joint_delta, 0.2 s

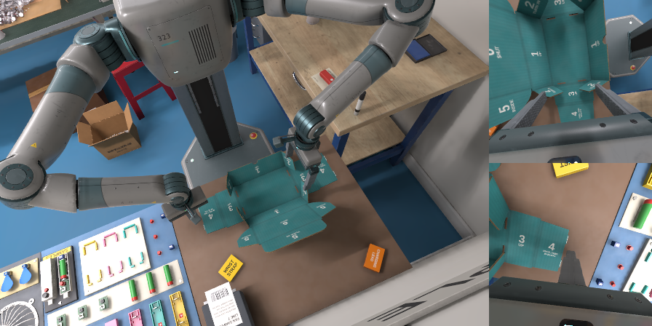R joints 95 36 -125 118 77 -63 77, 500 -198 28, 0 -5 -100, 13 -99 5, 0. L joints 101 42 -123 121 84 -58 -12, 505 187 88, 1 -11 -99, -100 1 -1, 124. Torso joints 736. Base. Camera 890 -39 999, -47 7 -88, 36 92 -12

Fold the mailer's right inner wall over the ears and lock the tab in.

R497493497497493496503501 L493497498493505503493501 B500500500
